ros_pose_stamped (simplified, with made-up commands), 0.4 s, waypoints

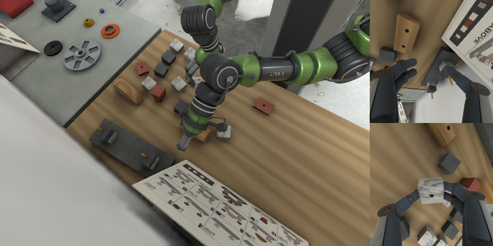R 324 -157 74, 42 -9 -90, 75 -52 40, 38, tips 0 -28 144, 12 28 146, -12 28 146. L 526 -42 133, 27 -30 -92, 89 44 12, 57, tips 0 38 145, 12 -36 146, -12 -36 146. Base. Camera 649 176 739, -23 -36 -91, -66 74 -13
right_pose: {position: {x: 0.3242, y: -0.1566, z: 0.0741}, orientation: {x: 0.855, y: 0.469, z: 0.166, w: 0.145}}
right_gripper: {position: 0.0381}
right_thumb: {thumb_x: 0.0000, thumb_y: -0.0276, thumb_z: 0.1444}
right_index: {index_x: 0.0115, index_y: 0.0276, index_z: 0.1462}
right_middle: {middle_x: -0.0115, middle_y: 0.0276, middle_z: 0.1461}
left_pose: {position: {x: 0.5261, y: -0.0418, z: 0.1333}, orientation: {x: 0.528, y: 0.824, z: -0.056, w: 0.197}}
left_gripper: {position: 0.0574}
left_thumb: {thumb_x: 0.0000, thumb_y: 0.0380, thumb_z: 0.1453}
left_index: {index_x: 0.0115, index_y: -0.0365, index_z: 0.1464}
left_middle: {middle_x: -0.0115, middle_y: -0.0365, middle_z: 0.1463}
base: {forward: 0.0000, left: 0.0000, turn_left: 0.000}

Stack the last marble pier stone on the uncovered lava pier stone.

right_pose: {position: {x: 0.4027, y: -0.1776, z: 0.0941}, orientation: {x: 0.693, y: 0.645, z: 0.235, w: 0.221}}
right_gripper: {position: 0.0237}
right_thumb: {thumb_x: 0.0000, thumb_y: -0.0064, thumb_z: 0.1373}
right_index: {index_x: 0.0115, index_y: 0.0097, index_z: 0.1412}
right_middle: {middle_x: -0.0115, middle_y: 0.0115, middle_z: 0.1413}
left_pose: {position: {x: 0.4257, y: 0.0125, z: 0.0892}, orientation: {x: 0.473, y: 0.855, z: -0.091, w: 0.190}}
left_gripper: {position: 0.0578}
left_thumb: {thumb_x: 0.0000, thumb_y: 0.0376, thumb_z: 0.1456}
left_index: {index_x: 0.0115, index_y: -0.0368, index_z: 0.1464}
left_middle: {middle_x: -0.0115, middle_y: -0.0368, middle_z: 0.1463}
base: {forward: -0.0002, left: 0.0000, turn_left: 0.000}
